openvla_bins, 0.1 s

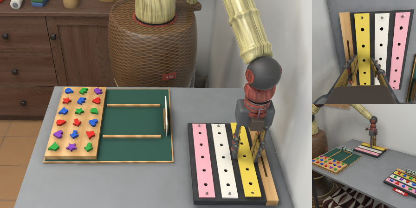R 255 137 1127, -1 76 65, -100 -2 0, 41. Base. Camera 871, 1 -77 -64

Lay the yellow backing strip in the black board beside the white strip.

128 129 128 128 128 128 73 128 128 128
